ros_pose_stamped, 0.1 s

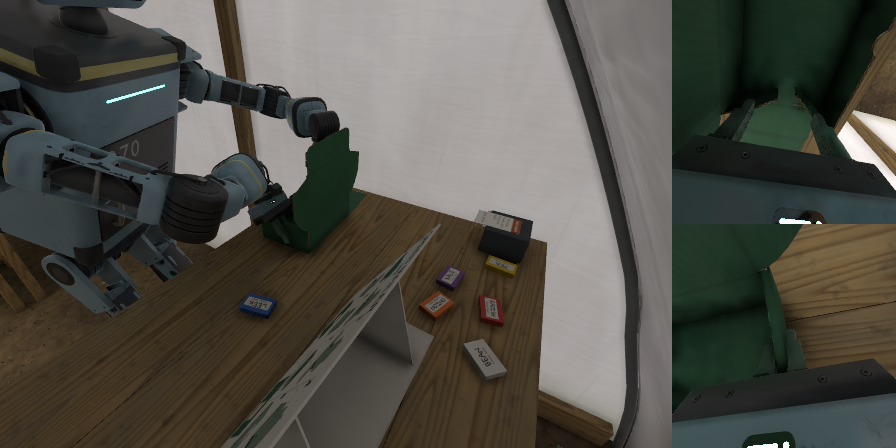R 414 64 31, 54 -20 -81, -34 -94 1, 9. L 475 272 81, 0 0 -100, -94 34 0, 79. Base. Camera 654 -601 544, -13 82 -56, 99 17 1
right_pose: {position: {x: 0.4139, y: 0.0639, z: 0.0310}, orientation: {x: 0.938, y: -0.163, z: 0.299, w: 0.056}}
right_gripper: {position: 0.0093}
left_pose: {position: {x: 0.4752, y: 0.2724, z: 0.0807}, orientation: {x: -0.573, y: 0.820, z: 0.002, w: 0.001}}
left_gripper: {position: 0.0793}
base: {forward: 0.0000, left: 0.0000, turn_left: 0.000}

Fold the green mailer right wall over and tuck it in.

right_pose: {position: {x: 0.4148, y: 0.0638, z: 0.0259}, orientation: {x: 0.937, y: -0.161, z: 0.304, w: 0.061}}
right_gripper: {position: 0.0063}
left_pose: {position: {x: 0.4741, y: 0.2732, z: 0.0618}, orientation: {x: -0.573, y: 0.819, z: 0.000, w: -0.001}}
left_gripper: {position: 0.0795}
